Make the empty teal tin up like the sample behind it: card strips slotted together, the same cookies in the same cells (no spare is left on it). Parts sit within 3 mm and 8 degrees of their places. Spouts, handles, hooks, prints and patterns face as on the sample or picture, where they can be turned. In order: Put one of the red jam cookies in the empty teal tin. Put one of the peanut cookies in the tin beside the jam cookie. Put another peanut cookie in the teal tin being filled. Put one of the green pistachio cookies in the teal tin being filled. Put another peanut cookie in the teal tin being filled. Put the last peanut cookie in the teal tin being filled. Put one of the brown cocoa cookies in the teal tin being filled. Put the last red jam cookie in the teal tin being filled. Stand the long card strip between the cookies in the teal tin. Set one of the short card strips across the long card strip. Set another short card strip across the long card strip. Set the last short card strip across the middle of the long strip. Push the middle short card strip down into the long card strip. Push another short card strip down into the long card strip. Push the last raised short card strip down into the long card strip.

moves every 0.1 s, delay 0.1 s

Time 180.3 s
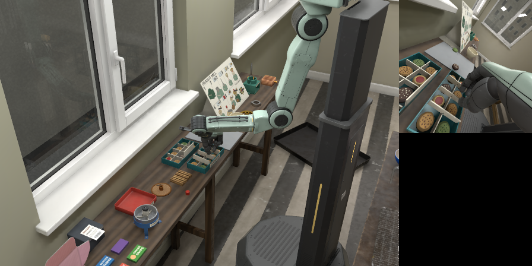C533 R509807687504600505551494586012t520541649i531572650m508572650r487549579e580742656

hold
hold
hold
R499500501500493501500t500497500i499503500m500503500
R498500502499485501500t500493500i499507500m500507500
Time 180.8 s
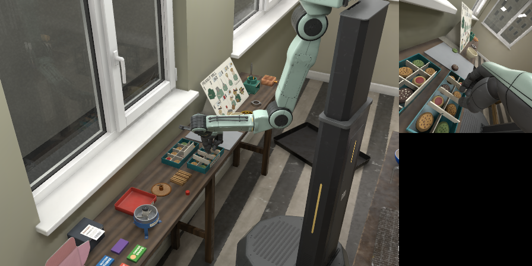C533 R509807687504600505550494586012t520541649i531572650m508572650r487549579e580742656

R498500503499478501500t500490500i500510500m500509500
R498500503499473501500t500489500i500511500m500510500
R498501503498470501500t500489500i500511500m500511500
R497500503498468500500t500491500i500509500m500509500
R497500503498468500500m500506500
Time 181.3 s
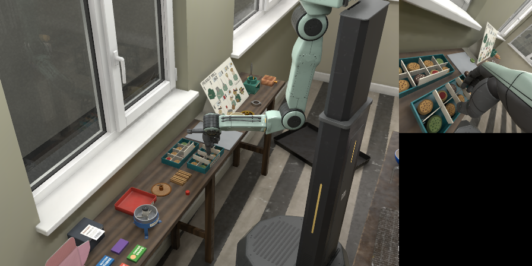C533 R507807688501600503505497600042t519526649i531587650m508587650r487549579e593743656

R497500503498468501500
R498501503498468501500
R498500503499469501500
R497500503499471500500
R497500503499474500500
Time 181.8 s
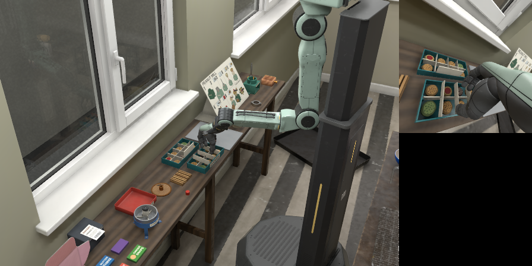C533 R506807690501600500447500585050t519522649i531591650m508591650r487549579e609743655

R497500503499479500500
R497501502499485500500
R498500502499491500500
R499500501500496500500
hold
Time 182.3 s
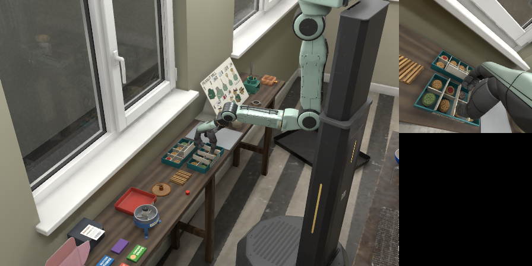C533 R504807691502600499424502565050t519522649i531591650m508591650r487549579e612742652

hold
hold
R500504500
R500509500500499500500
R500510500
R500509500
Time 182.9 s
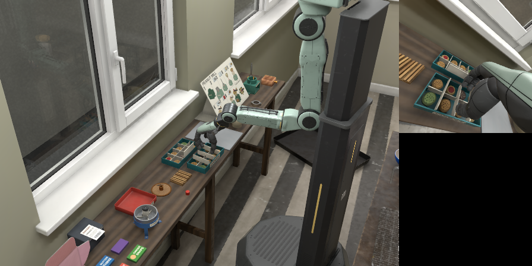C533 R504809691502600499423502564050t519522649i531591650m508591650r487549579e612742652

R500507500
R501509500
R501510500
R500509500
R500507500i500501499
